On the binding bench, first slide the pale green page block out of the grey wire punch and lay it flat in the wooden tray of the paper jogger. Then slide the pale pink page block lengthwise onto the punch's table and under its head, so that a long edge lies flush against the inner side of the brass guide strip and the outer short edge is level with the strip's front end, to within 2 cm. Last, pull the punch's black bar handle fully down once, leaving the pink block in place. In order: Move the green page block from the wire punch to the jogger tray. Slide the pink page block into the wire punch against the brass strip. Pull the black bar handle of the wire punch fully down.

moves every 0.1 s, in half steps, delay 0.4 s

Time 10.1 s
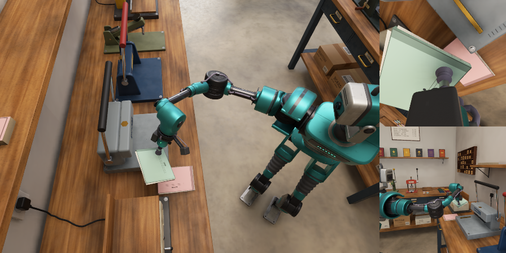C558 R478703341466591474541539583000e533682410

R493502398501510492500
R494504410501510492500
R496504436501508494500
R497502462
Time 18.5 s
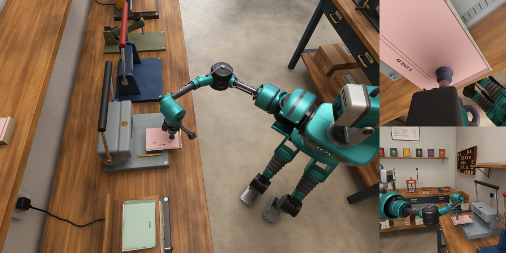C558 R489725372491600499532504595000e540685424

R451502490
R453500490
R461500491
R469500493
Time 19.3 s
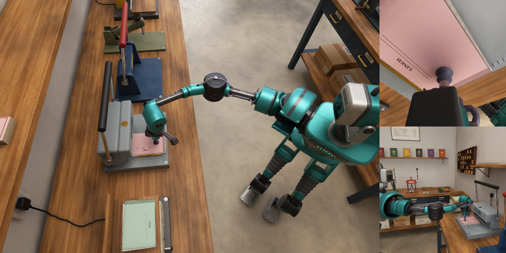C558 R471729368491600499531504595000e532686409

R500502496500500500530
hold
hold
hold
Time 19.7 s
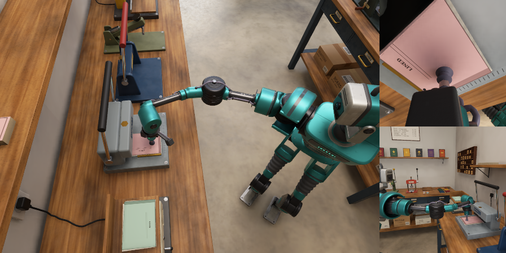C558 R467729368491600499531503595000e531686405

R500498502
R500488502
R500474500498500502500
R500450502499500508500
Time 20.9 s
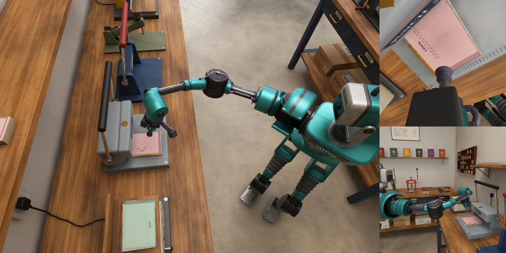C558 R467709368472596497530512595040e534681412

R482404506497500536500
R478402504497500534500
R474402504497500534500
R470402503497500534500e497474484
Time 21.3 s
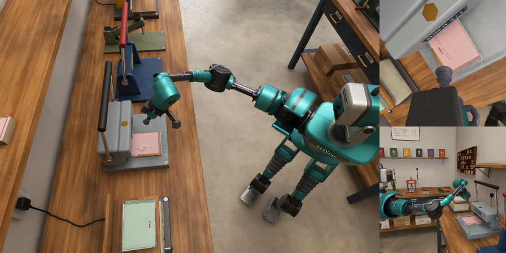C558 R466688370447585494525522594040e536679417

R466404503497500532500
R464410501497500530500
R458422500496500528500
R446446499498500522500
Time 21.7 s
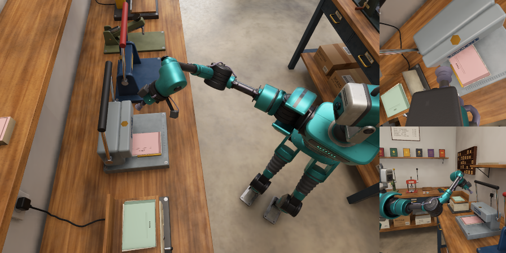C558 R462667371427568492518531593040e536676416

R436470498499500514500
R425494494499500508500
R421512491
R431526490
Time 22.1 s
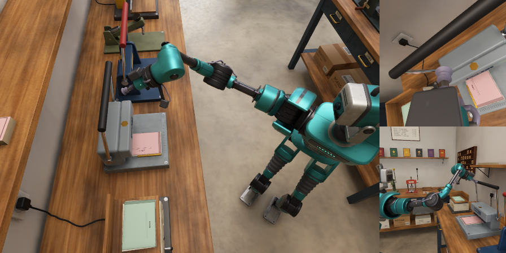C558 R453647371413549490510537593040e534670410

R445532493500502502500
R463530495
R478524498
R490516499
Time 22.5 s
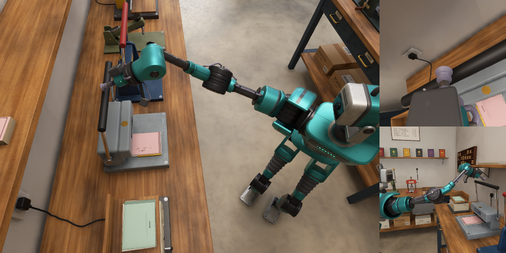C558 R437644370410543489507538592040e532663398

hold
hold
hold
R508506501500500496500
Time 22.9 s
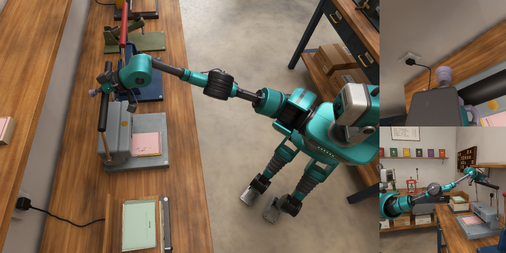C558 R429650369410542490508538592040e533659388

R522514504501500492500
R545526506502500482500
R565538508502500472500
R577550509503500470500
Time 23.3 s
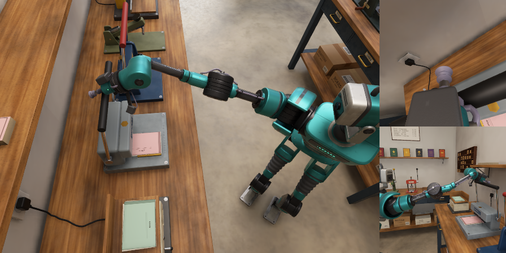C558 R428651369410542490508538592040e532660388

R581558509503500470500
R579564509504500476500
R577566509502498482500
R573572510
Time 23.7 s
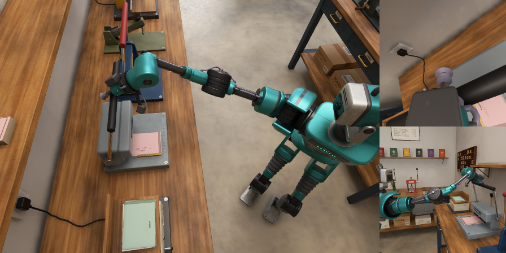C558 R438655370416553491513536592040e532667399

R567576508499500494500
R559580507500500498500
R551578506
R539568505
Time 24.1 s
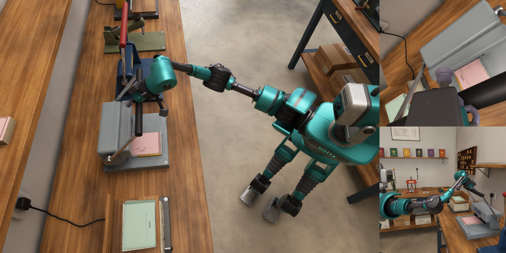C558 R456668372426567492518531593040e535675414

R526558504498500502500
R516544503
R510534501
R508530501
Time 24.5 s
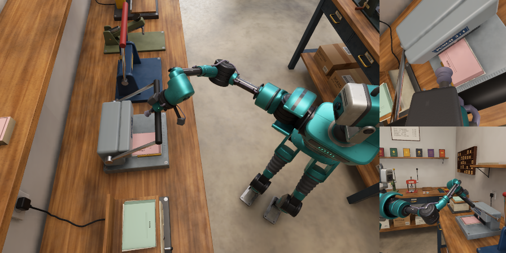C558 R469685374427568492519530593040e542682428

R506528501
R506524499
R504520500500500502500
R502514500
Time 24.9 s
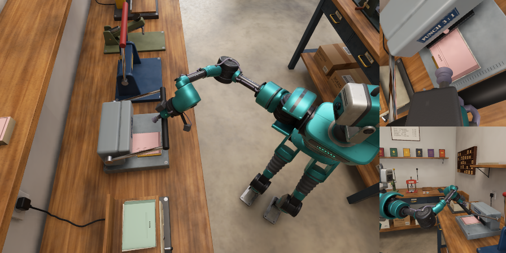C558 R473695374427567492518531593040e546684433

hold
hold
hold
R498492500
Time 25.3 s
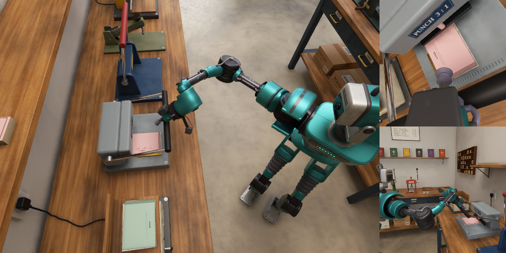C558 R475700374426567492518531593040e547684434

R492476499
R480446498500500500500
R470422497
R457412496500500500500
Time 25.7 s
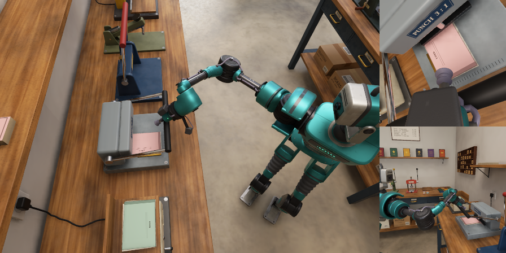C558 R475700374427568492519531593040e547684434

R445408495502500498500
R433410492502500500500e462466427
R425416490500500504500e467458425
R419422489499500512500
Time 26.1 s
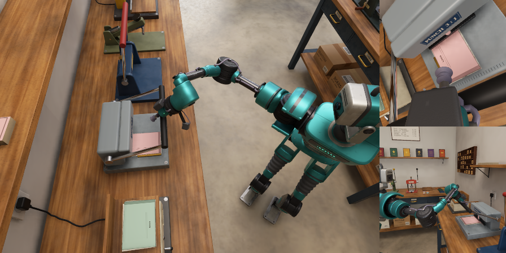C558 R471690374428569492519531593040e544683430

R415428489498500518500
R413436490496500526500
R417444489497500532500
R429452492497502532500
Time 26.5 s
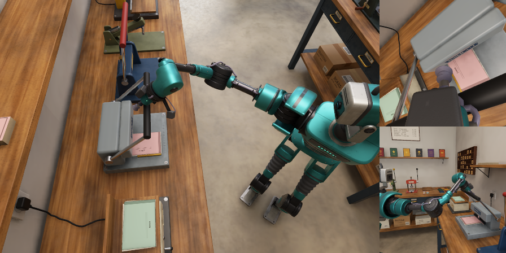C558 R457671372428569492519530593040e535676415

R441458493498502526500
R461462495500500518500
R486464497
R516462501500500500500
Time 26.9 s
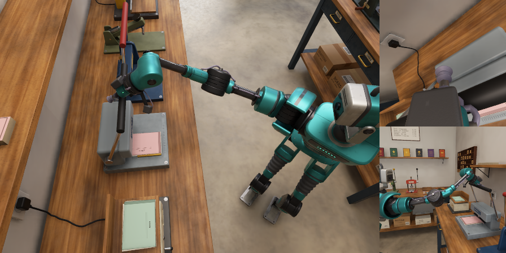C558 R438657370418556490513535593040e532667399

R543460504501500492500
R567466510502500482500
R587472508504500476500
R591476510504500474500
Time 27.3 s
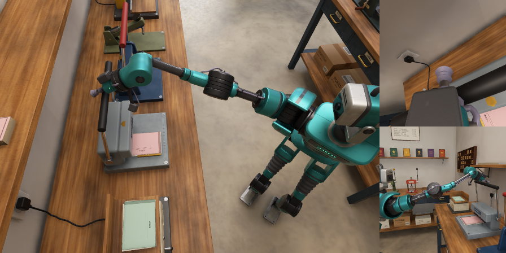C558 R430649369411545490508538592040e533658388

R585478511502500476500
R563484507502500482500
R536490503501500488500
R516496501501500492500
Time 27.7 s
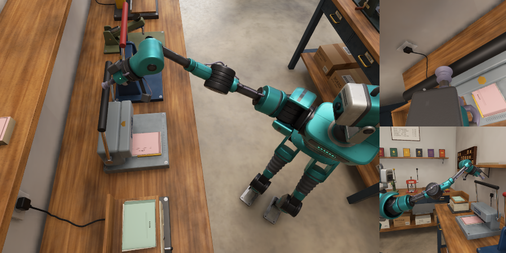C558 R444641371417555490513535593040e534658396

hold
hold
hold
hold
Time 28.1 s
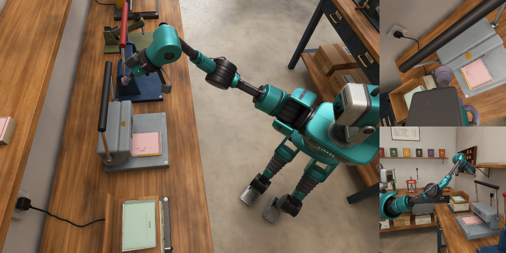C558 R458638372425566491517532593040e535657401

hold
hold
hold
hold
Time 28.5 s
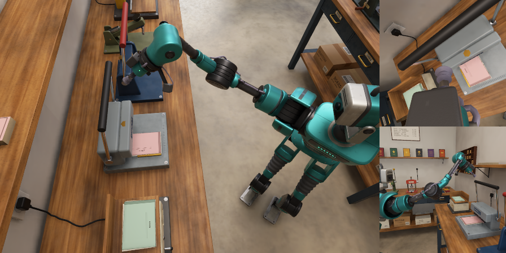C558 R458637372426567492518531593040e535657400

hold
hold
hold
hold
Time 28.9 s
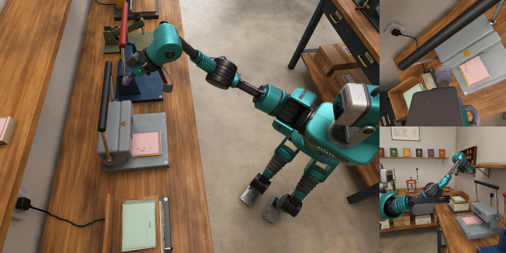C558 R458637372426567492518531593040e535657400

hold
hold
hold
hold
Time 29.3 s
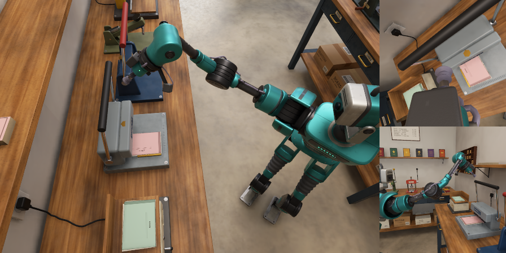C558 R458637372426567492518531593040e535657400

done
